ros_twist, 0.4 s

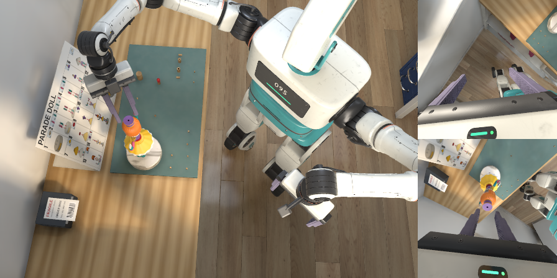R 525 -277 402, 11 37 -92, -96 29 0, 45. L 357 258 403, 0 0 -100, 0 -100 0, 128. Base. Camera 663 206 1436, -24 -23 -94, -73 69 2

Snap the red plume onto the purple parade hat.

right_twist: {linear: {x: -0.120, y: -0.098, z: -0.093}, angular: {x: -0.03, y: 0.01, z: 0.00}}
right_gripper: {position: 0.030}
left_twist: {linear: {x: 0.000, y: 0.000, z: 0.000}, angular: {x: 0.00, y: 0.00, z: 0.00}}
left_gripper: {position: 0.128}
cmd_vel: {linear: {x: 0.000, y: 0.000}, angular: {z: 0.000}}
